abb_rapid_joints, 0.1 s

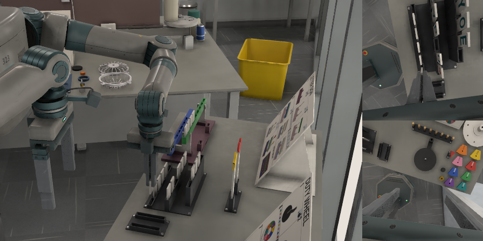R joints 105 79 -81 138 -70 103 -118, 363 -382 333, 0 0 -100, 0 -100 0, 128. L joints 77 17 -94 109 76 -87 -7, 499 -5 88, 0 0 -100, 99 -16 0, 4. Torso joints 735. Base. Camera 682 -1197 921, -7 88 -46, 100 9 2
T_ROB_R: MoveAbsJ [105.1,78.7,-81.0,138.4,-69.9,103.3,-117.7], vmax, fine, tool0;
T_ROB_R: g_MoveTo 128.0;
T_ROB_L: MoveAbsJ [77.1,17.1,-93.7,108.9,75.5,-86.8,-6.9], vmax, fine, tool0;
T_ROB_L: g_MoveTo 3.8;
Set_torso [735.1];
Set_base [0.0,0.0,0.0];

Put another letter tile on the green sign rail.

T_ROB_R: MoveAbsJ [105.0,78.6,-81.0,138.4,-70.0,103.3,-117.6], vmax, fine, tool0;
T_ROB_L: MoveAbsJ [82.2,21.2,-90.8,112.2,81.7,-89.3,-8.4], vmax, fine, tool0;
T_ROB_L: g_MoveTo 0.0;
